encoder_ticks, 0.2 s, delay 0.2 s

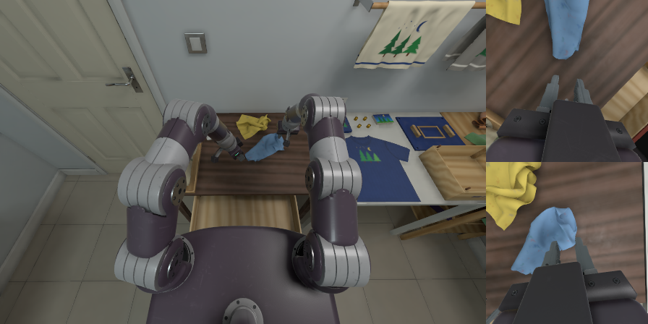R joints 1 64 3 74 0 20 -1, 640 -201 893, 34 0 -94, -2 -100 0, 31. L joints -14 43 33 75 51 20 -91, 527 16 882, 20 -32 -93, -85 -53 0, 31. Torso joints 766. Base. Head 0 57. Camera 14 -1 1628, 54 0 -84, 0 -100 0
2062,2776,2077,2886,2053,2274,2041,31,1894,2535,2425,2902,2625,2273,1007,31,766,0,0,2048,2049,2700

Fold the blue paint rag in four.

2063,2776,2077,2886,2054,2274,2040,31,1857,2623,2425,2795,2689,2256,1012,31,766,0,0,2048,2050,2700
